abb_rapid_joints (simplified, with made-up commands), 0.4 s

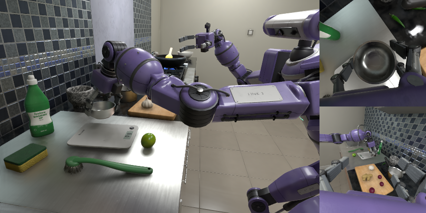R joints 37 70 45 109 -57 72 -26, 536 -302 297, 52 83 -17, 84 -54 -3, 128. L joints 109 45 -41 59 -116 87 11, 847 122 81, 39 -14 -91, -34 -94 0, 104. Torso joints 337. Camera 453 816 382, 20 -91 -36, -98 -22 1
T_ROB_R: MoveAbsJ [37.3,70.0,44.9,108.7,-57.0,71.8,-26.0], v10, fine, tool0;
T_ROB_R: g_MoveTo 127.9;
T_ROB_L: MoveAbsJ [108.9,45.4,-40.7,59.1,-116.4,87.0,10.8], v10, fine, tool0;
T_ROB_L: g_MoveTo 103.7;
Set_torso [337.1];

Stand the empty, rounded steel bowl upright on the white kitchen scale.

T_ROB_R: MoveAbsJ [37.3,70.0,44.8,108.7,-57.0,71.8,-26.0], v10, fine, tool0;
T_ROB_L: MoveAbsJ [102.8,54.8,-38.4,69.3,-115.1,88.9,17.2], v300, fine, tool0;
T_ROB_L: g_MoveTo 103.0;
